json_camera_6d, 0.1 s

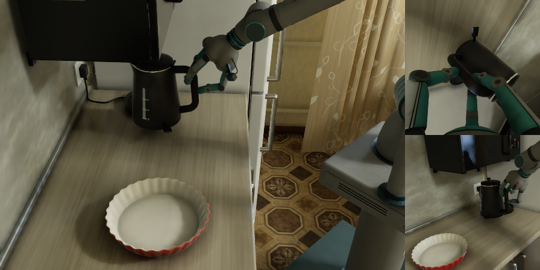R -37 -170 1413, -68 52 51, -71 -64 -30, 20, tips 0 -46 176, 8 3 179, -5 1 179. Camera 864, 1 -82 -58
{"arm": {"position": [-0.037, -0.170, 1.413], "rotation": [-0.167, 0.567, -0.807, -0.710, -0.637, -0.301], "gripper": 0.020, "thumb": [0.000, -0.046, 0.176], "index": [0.008, 0.003, 0.179], "middle": [-0.005, 0.001, 0.179]}}

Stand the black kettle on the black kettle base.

{"arm": {"position": [-0.048, -0.195, 1.444], "rotation": [-0.174, 0.568, -0.805, -0.682, -0.659, -0.317], "gripper": 0.045, "thumb": [0.000, -0.018, 0.167], "index": [-0.031, -0.019, 0.138], "middle": [0.036, -0.022, 0.134]}}
